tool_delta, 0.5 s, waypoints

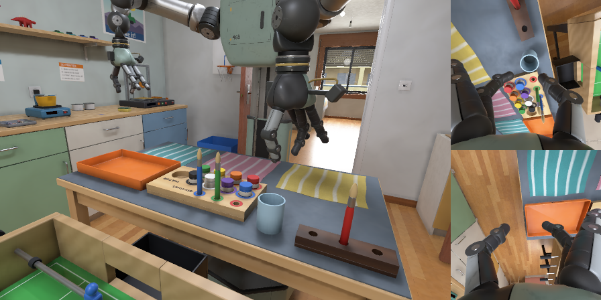R -390 47 953, 0 100 -1, 88 -1 -47, 56, tips 0 -38 145, 23 99 132, 0 36 147, -23 99 132. L 124 133 451, 4 100 3, -78 5 -62, 41, tips 0 31 145, 23 -101 131, 0 -29 146, -23 -100 131. Base. Camera 318, 1 29 96, 100 -2 0

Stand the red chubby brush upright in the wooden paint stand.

R500501500500500500501t500499500i500504496m500500500r500504496 L623459506500500500499t500500500i500498499m500500500r500497497 B500500500
